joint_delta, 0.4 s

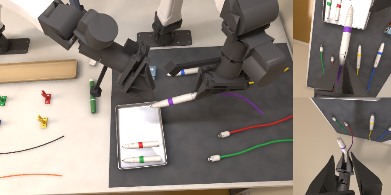R joints 59 37 62 20 79 -35, 376 242 190, 27 84 -47, -90 5 -43, 42. L joints -23 10 82 83 80 70, 383 358 182, 15 -13 -98, -99 -5 -15, 15. Camera 672 244 758, -44 -2 -90, 3 100 -4

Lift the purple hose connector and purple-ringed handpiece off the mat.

L506498489508506501490
